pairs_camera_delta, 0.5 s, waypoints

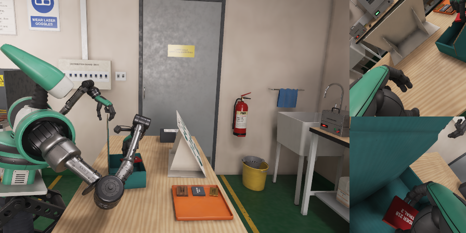R -212 196 1200, -2 98 19, -53 -18 83, 51, tips 15 12 124, 23 78 125, 7 78 125, -10 43 56, -22 41 51. L -409 11 1513, -4 98 19, -100 -5 4, 40, tips 16 -19 124, 23 -74 125, 6 -74 125, -10 -41 66, -22 -39 59. Base. Camera 546, 3 -98 -20

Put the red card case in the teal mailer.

R: position x=-10 y=+87 z=+23 rotation rx=+0.0 ry=-1.4 rz=+0.3 grip=-15 thumb thumb_x=+1 thumb_y=+15 thumb_z=-1 index index_x=-1 index_y=-8 index_z=-1 middle middle_x=+0 middle_y=-7 middle_z=-1 ring ring_x=+0 ring_y=-1 ring_z=+0 little little_x=+1 little_y=+0 little_z=+1 | L: position x=+0 y=+0 z=+0 grip=+1 thumb thumb_x=+0 thumb_y=+1 thumb_z=+0 index index_x=+0 index_y=+0 index_z=+0 middle middle_x=+0 middle_y=+0 middle_z=+0 ring ring_x=+0 ring_y=+0 ring_z=+0 little little_x=+0 little_y=+1 little_z=+0 | base forward=+0 left=+0 turn_left=+0.0
